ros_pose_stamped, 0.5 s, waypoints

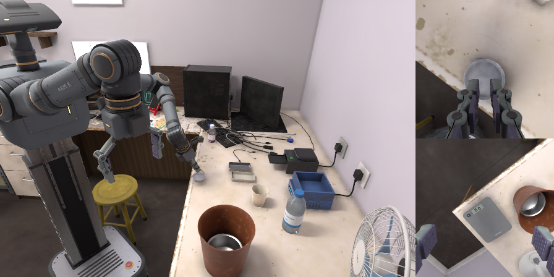R 617 23 461, 0 0 -100, 0 100 0, 106. L 342 467 75, 10 40 -91, 97 -24 0, 13. Camera 1025 -181 786, -59 63 -50, 73 69 0
right_pose: {position: {x: 0.6173, y: 0.0226, z: 0.4614}, orientation: {x: -0.001, y: -1.000, z: 0.001, w: 0.002}}
right_gripper: {position: 0.1060}
left_pose: {position: {x: 0.3420, y: 0.4672, z: 0.0755}, orientation: {x: -0.770, y: -0.603, z: -0.165, w: 0.128}}
left_gripper: {position: 0.0133}

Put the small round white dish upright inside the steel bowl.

right_pose: {position: {x: 0.6176, y: 0.0228, z: 0.4620}, orientation: {x: 0.000, y: -1.000, z: 0.001, w: 0.001}}
left_pose: {position: {x: 0.3434, y: 0.4739, z: 0.0633}, orientation: {x: -0.778, y: -0.608, z: -0.121, w: 0.098}}
